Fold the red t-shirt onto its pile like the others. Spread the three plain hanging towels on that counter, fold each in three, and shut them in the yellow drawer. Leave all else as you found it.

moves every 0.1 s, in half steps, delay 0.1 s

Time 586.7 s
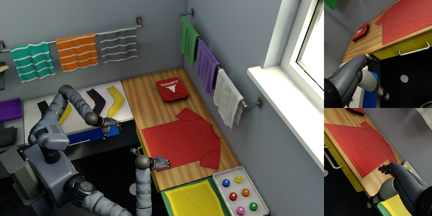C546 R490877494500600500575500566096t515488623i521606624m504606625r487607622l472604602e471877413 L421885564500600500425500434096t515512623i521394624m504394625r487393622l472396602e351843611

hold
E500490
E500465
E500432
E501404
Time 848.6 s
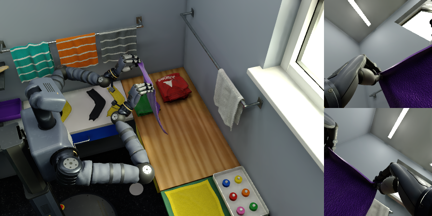C546 R481777551586503551496401513000t514540624i522550626m505550626r487547622l472549609e477821453 L466777599596504529496600500000t515460625i521447626m502450625r488453622l472451609e348814623

hold
hold
hold
hold
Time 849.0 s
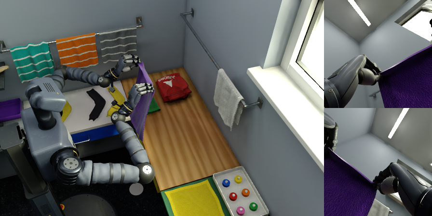C546 R482777551586503551496401513000t514540624i522550626m505550626r487547622l472549609e477821453 L466777599596504529496600500000t515460625i521447626m502450625r488453622l472451609e348814623

hold
hold
hold
hold
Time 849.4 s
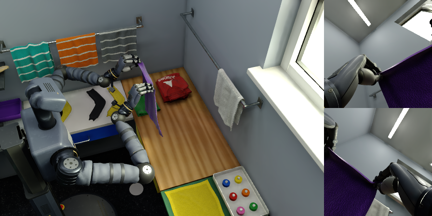C546 R482777551586503551496401513000t514540624i522550626m505550626r487547622l472549609e477821453 L466777599596504529496600500000t515460625i521447626m502450625r488453622l472451609e348814623

hold
hold
hold
hold
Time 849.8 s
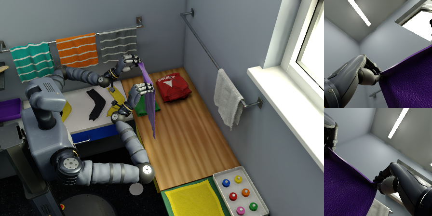C546 R482777551586503551496401513000t514540624i522550626m505550626r487547622l472549609e477821453 L466777599596504529496600500000t515460625i521447626m502450625r488453622l472451609e348814623

hold
hold
hold
hold
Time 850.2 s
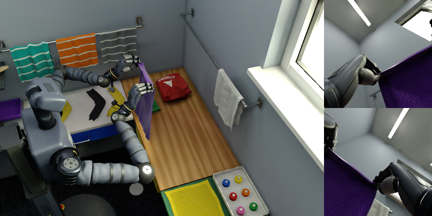C546 R482777551586503551496401513000t514540624i522550626m505550626r487547622l472549609e477821453 L466777599596504529496600500000t515460625i521447626m502450625r488453622l472451609e348814623

hold
hold
hold
hold
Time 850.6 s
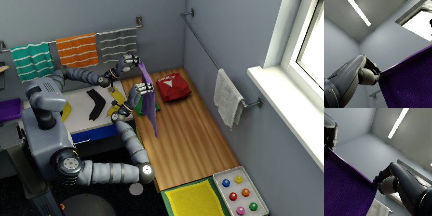C546 R482777551586503551496401513000t514540624i522550626m505550626r487547622l472549609e477821453 L466777599596504529496600500000t515460625i521447626m502450625r488453622l472451609e348814623

hold
hold
hold
hold
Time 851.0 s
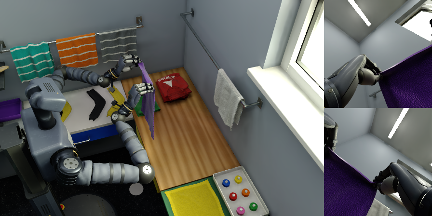C546 R482777551586503551496401513000t514540624i522550626m505550626r487547622l472549609e477821453 L466777599596504529496600500000t515460625i521447626m502450625r488453622l472451609e348814623

hold
hold
hold
hold
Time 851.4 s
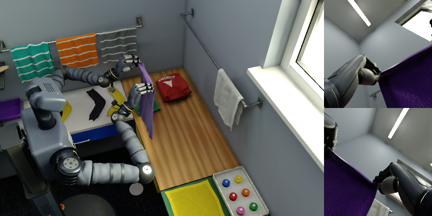C546 R482777551586503551496401513000t514540624i522550626m505550626r487547622l472549609e477821453 L466777599596504529496600500000t515460625i521447626m502450625r488453622l472451609e348814623

hold
hold
hold
hold
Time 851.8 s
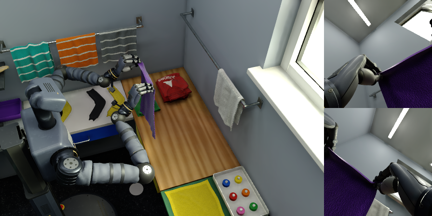C546 R482777551586503551496401513000t514540624i522550626m505550626r487547622l472549609e477821453 L466777599596504529496600500000t515460625i521447626m502450625r488453622l472451609e348814623

hold
hold
hold
hold
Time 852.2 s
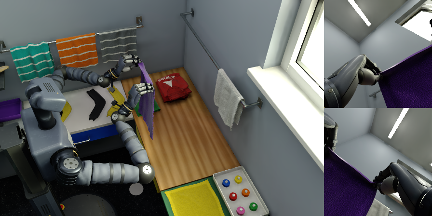C546 R482777551586503551496401513000t514540624i522550626m505550626r487547622l472549609e477821453 L466777599596504529496600500000t515460625i521447626m502450625r488453622l472451609e348814623

hold
hold
hold
hold
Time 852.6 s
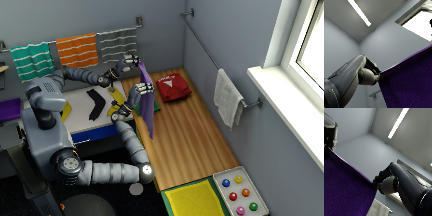C546 R482777551586503551496401513000t514540624i522550626m505550626r487547622l472549609e477821453 L466777599596504529496600500000t515460625i521447626m502450625r488453622l472451609e348814623

hold
hold
hold
hold
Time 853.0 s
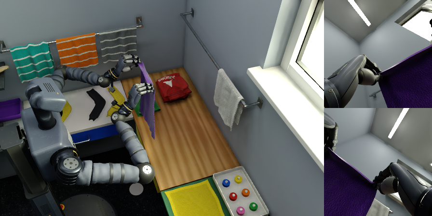C546 R482777551586503551496401513000t514540624i522550626m505550626r487547622l472549609e477821453 L466777599596504529496600500000t515460625i521447626m502450625r488453622l472451609e348814623

hold
hold
hold
hold
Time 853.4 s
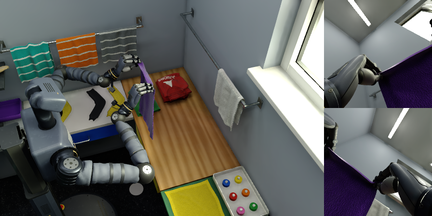C546 R482777551586503551496401513000t514540624i522550626m505550626r487547622l472549609e477821453 L466777599596504529496600500000t515460625i521447626m502450625r488453622l472451609e348814623

R487500491502500501500 L487500491500502500500
R472502481502498504500 L472502481499506502500
R464504475501498506500 L464504478499506504500
R463506472501500506500e498508499 L461506476499508504500
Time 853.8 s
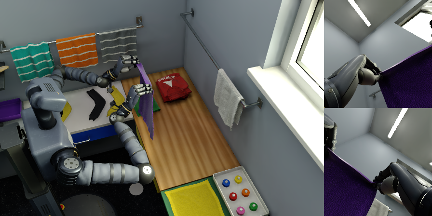C546 R479777549586504551497401512000t514540624i522550626m505550626r487547622l472549609e476822453 L463777597596504527496600499000t515460625i521447626m502450625r488453622l472451609e346813623

R463508472501498506500e496510499 L462510474498508503500
R465512473501498506500e496512499 L465512476498510503500
R468516476502498508500e494516501 L467514477499510504500
R470518477502498511500e494520501 L469518479500510507500
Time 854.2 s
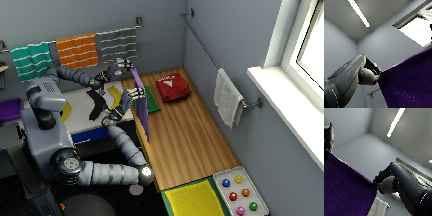C546 R471779543585507552501401512000t514540624i522550626m505550626r487547622l472549609e476825453 L455779592598507521493600499000t515460625i521447626m502450625r488453622l472451609e337810623

R473524476502496511500e492520497 L471524478499512509500
R474530477501496513500 L475532480498512511500
R482536480500496514500 L481538485498510513500
R489542485498494513500 L489542488499510512500
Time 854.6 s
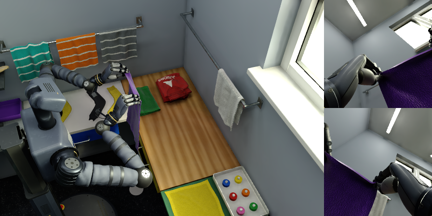C546 R464785538582514555510401511000t514540624i522550626m505550626r487547622l472549609e474830452 L448785587598514512486599498000t515460625i521447626m502450625r488453622l472451609e329807621

R497552491497496512500 L496552492499510512500
R505560493495496511500e491524467 L502560497499510512500
R507566497494496508500e492520463 L506564499499508512500
R508566498493496507500e490520464 L507566500499508512500
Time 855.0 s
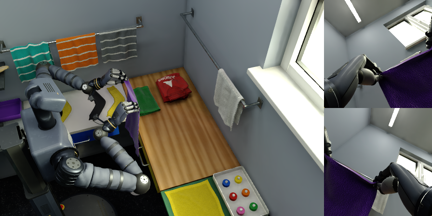C546 R463797536579523557519403513000t514540624i522551626m505550627r487547622l472549609e471836447 L447797584597522505478597499000t515460625i521447626m502450625r488453622l472451609e324806620

R510556500494498508500e492518470 L509558501499506512500
R512548501494498508500e493512475 L511546502500504510500
R515538503493498507500 L517536504500504507500
R522532503494498505500 L523532506500504507500
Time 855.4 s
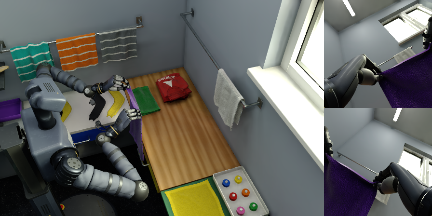C546 R465810536576530558524405518000t514540624i522551626m505550627r487547622l472549609e469840440 L449810584595530501470595500000t515460625i521447626m502450625r488453622l472451609e325808620

R525526505495498507500 L524526507500504507500
R527522506 L526522508500502507500
R524516507497500505500 L523516509500502507500
R521512505 L520512506
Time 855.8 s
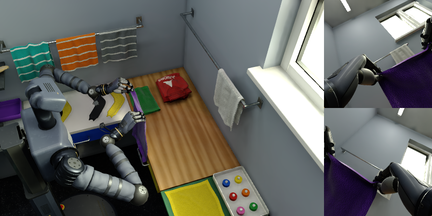C546 R470816538574535558528406522000t514540624i522551626m505550627r487547622l472549609e469840436 L454816586594535498465594501000t515460625i521447626m502450625r488453622l472451609e329812621

R513506502499500502500 L512506503
hold
L500498500502500501500
hold
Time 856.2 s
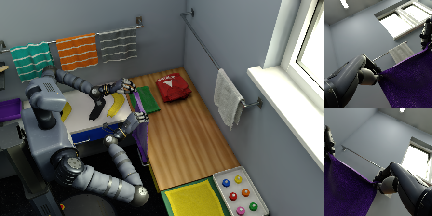C546 R473818538573537557530407523000t514540624i522551626m505550627r487547622l472549609e469840435 L457818587593537497463593501000t515460625i521447626m502450625r488453622l472451609e331814621

hold
hold
hold
R500508500e504500498 L497506501e499500502
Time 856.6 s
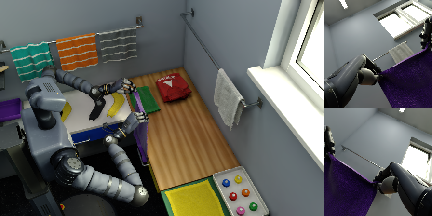C546 R473818538573537557530407523000t514540624i522551626m505550627r487547622l472549609e469840435 L457818587593537498463593501000t515460625i521447626m502450625r488453622l472451609e331813621

R500522500e504514498 L497522501e499516502
R500536500e501532496 L500538500e500534500
R500544500e498540496 L502544501e502540501
R500542500e499540497 L500540500e500538500
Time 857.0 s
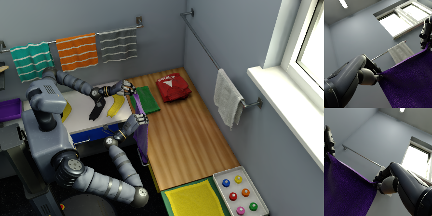C546 R473823538573537557529407523000t514540624i522551626m505550627r487547622l472549609e469843435 L457823587593537498463593501000t515460625i521447626m502450625r488453622l472451609e331817621

R501538498e499538497 L498538499e500536500
R498528499e503534499 L498530499e499532502
R498514499e506522502 Le499522502
L500502500
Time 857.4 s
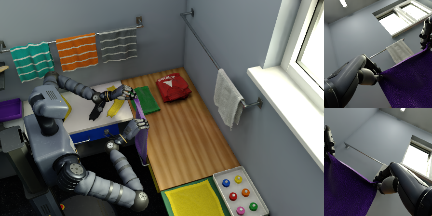C546 R473831538573537557529407523000t514540624i522551626m505550627r487547622l472549609e469852435 L457831587593537498463593501000t515460625i521447626m502450625r488453622l472451609e331825621

hold
hold
hold
hold
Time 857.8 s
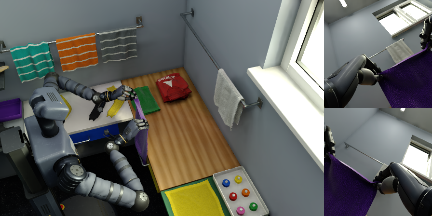C546 R473832538573537557529407523000t514540624i522551626m505550627r487547622l472549609e470853435 L457832587593537498463593501000t515460625i521447626m502450625r488453622l472451609e331826621

hold
hold
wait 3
B505500500
B517500500
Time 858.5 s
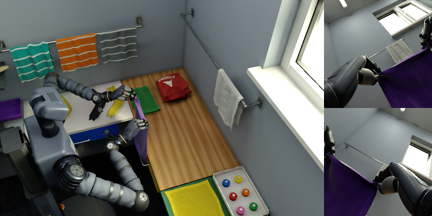C546 R473832538573537557530407523000t514540624i522551626m505550627r487547622l472549609e470853435 L457832587593537498463593501000t515460625i521447626m502450625r488453622l472451609e331826621

L503502502 B531500500
B543500500
B552500499
B557500499
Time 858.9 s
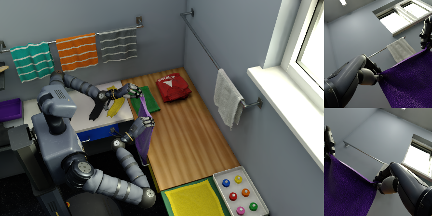C546 R484831544573537557529407523000t514540624i522551626m505550627r487547622l472549609e481853441 L468831592593537498463593501000t515460625i521447626m502450625r488453622l472451609e342826627

B558500499
B555500500
B547500500
B537500500
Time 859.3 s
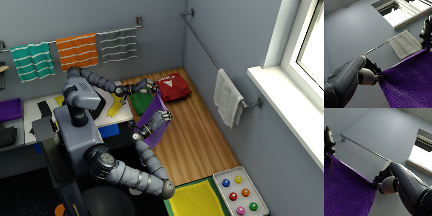C546 R507832555573537557530407523000t514540624i522551626m505550627r487547622l472549609e503853452 L491832603593538497463593501000t515460625i521447626m502450625r488453622l472451609e365826638

B524500500
hold
hold
hold
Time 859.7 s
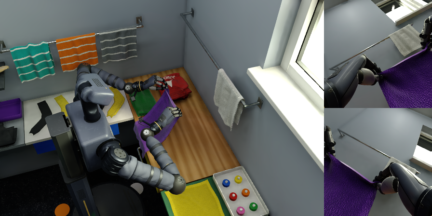C546 R518832560573538557530407523000t514540624i522551626m505550627r487547622l472549609e513853457 L502832609593538497462593501000t515460625i521447626m502450625r488453622l472451609e375826643

hold
hold
hold
hold
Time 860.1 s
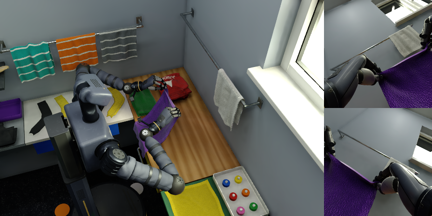C546 R517832560573537557530407523000t514540624i522551626m505550627r487547622l472549609e513853456 L501832608593537497463593501000t515460625i521447626m502450625r488453622l472451609e375826643

hold
hold
hold
hold
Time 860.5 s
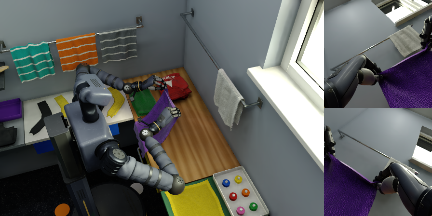C546 R516832560573537557529407523000t514540624i522551626m505550627r487547622l472549609e513853456 L501832608593537497463593501000t515460625i521447626m502450625r488453622l472451609e375826643

hold
hold
hold
hold
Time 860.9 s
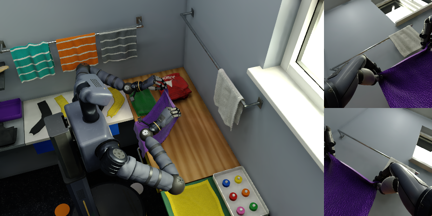C546 R517832560573537557530407523000t514540624i522551626m505550627r487547622l472549609e513853456 L501832608593537497463593501000t515460625i521447626m502450625r488453622l472451609e375826643

hold
hold
R511508502498502503500 L511508502501500503500
R522516507495502507500 L522516507500498507500
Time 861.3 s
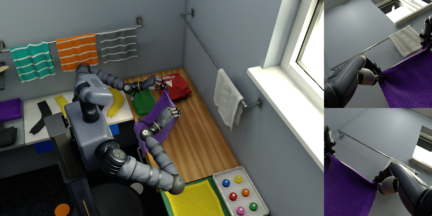C546 R517832560573537557530407523000t514540624i522551626m505550627r487547622l472549609e513853456 L501832608593537497463593501000t515460625i521447626m502450625r488453622l472451609e375826643

R529522510494502508500 L529520510500498510500
R534524511494502508500 L531522511499498512500
R534526511493502510500 L534526511499496512500
R535528512493502510500e506490499 L535528512499496512500
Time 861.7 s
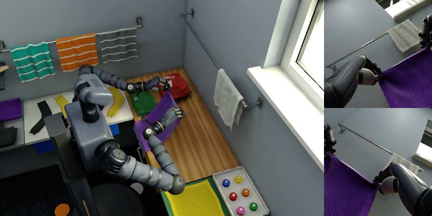C546 R523836562572544554535410526000t514540624i522551626m505550627r487547622l472549609e513853456 L506836610590544499456590501000t515460625i521447626m502450625r488453622l472451609e380829643

R539532514490502510500 L539532514500496514500
R541534514489502512500 L540536515500496514500
R543538515491504513500 L543538515499496516500
R543540515491504513500 L543540515500496517500
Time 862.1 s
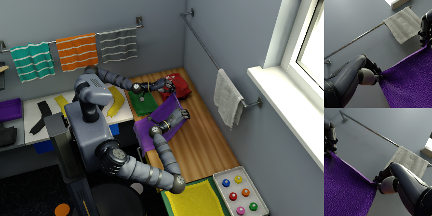C546 R531844565568553550543415531000t514541624i522551626m505550627r487547622l472549609e514851457 L515844613585552501448585499000t515460625i521447626m502450625r488453622l472451609e388831643

R545542516491504513500e504494508 L543540515500494517500
R546542514490502515500 L545542516500494517500
R546546514490502515500 L545544516499496519500
R545546516490504515500 L545546516499496519500e553486497
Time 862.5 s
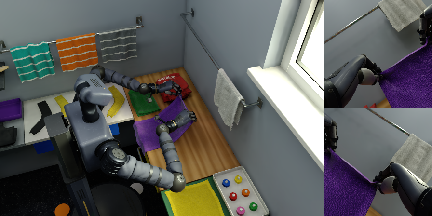C546 R541854568563564544553423536000t514541624i522551626m505550627r487547622l472549609e514850459 L525854616577563504437578497000t515460625i521447626m502450625r488453622l472451609e398832643

R543548515487504515500 L545548516499494519500
R543548515488504518500 L543548515500492522500
R543550515488504518500 L541550514499492523500
R541552514488504518500e506490523 L539550514497494522500
